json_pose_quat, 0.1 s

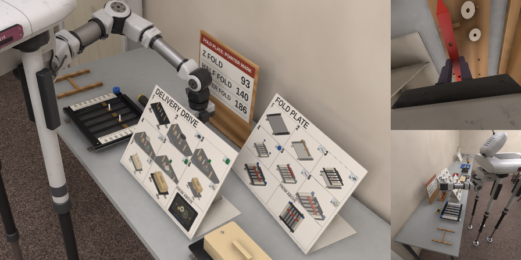R 603 -341 839, 0 0 -100, 93 -38 0, 19. Base. Camera -598 -1050 1909, 69 41 -60, 53 -84 3
{"arm": {"position": [0.603, -0.341, 0.839], "rotation": [0.002, 0.830, 0.558, -0.001], "gripper": 0.019}, "base": [0.000, 0.000, 0.000]}

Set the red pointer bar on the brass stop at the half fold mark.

{"arm": {"position": [0.604, -0.319, 0.867], "rotation": [0.000, 0.830, 0.558, -0.001], "gripper": 0.000}}
